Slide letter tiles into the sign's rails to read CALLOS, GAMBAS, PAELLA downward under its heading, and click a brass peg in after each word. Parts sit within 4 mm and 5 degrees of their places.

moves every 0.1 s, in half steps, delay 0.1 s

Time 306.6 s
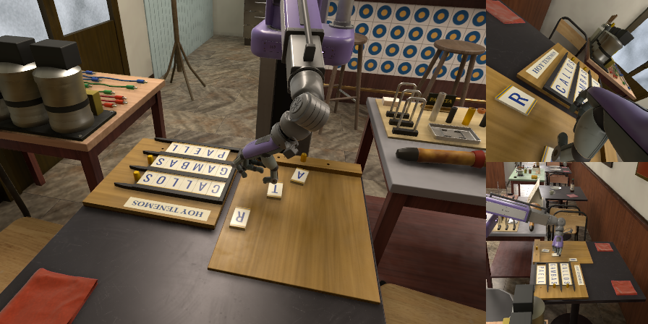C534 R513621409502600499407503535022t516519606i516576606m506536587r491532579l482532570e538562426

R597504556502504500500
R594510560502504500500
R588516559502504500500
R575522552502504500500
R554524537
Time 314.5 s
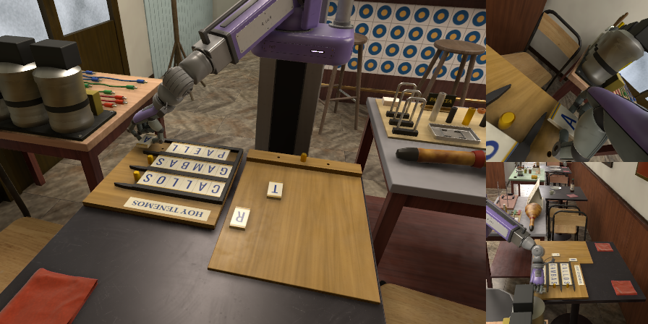C534 R430626459500600501402500521014t517524604i517573605m507533575r492529569l483531561e474566473

R502518500
R500514500500498500500
R502508500t500501500i500499500r500500499
R506502499t500499500i500501500r500500501
R513498498r499500500
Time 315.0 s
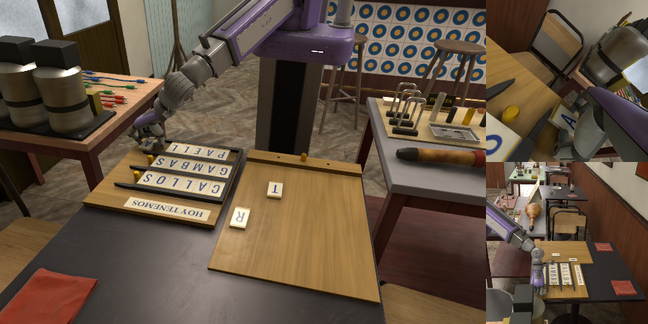C534 R430630459500600500402500519014t517524604i517573605m507533575r492529569l483531561e474569474

R517498497500500498500t500499500i500501500r500500499
R519496496498500489500t500499501i500501500r500500499
R521492496495502483500t500498501i500502500
R521492496494502478500
R523492497496502479500
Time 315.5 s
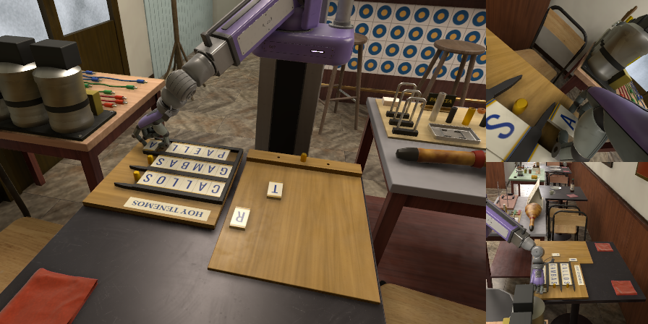C534 R435629458506600499402506519017t517522605i517575605m507533575r492529569l483531561e475567474

R534494495
R544498493499500494500
R547500491
R543500490
R536498493
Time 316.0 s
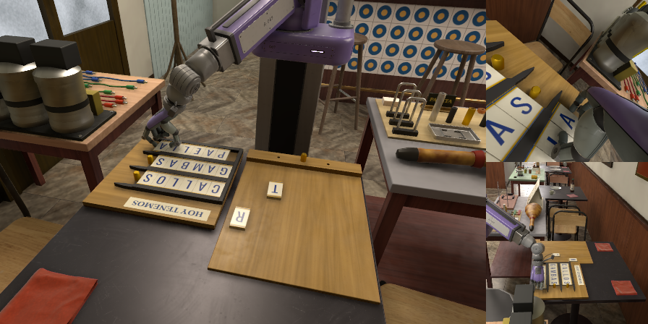C534 R444628456516599497403516520019t517521605i517577605m507533575r492529569l483531561e479564473

R527498495
R515500497
R506500499
hold
Ri500499499
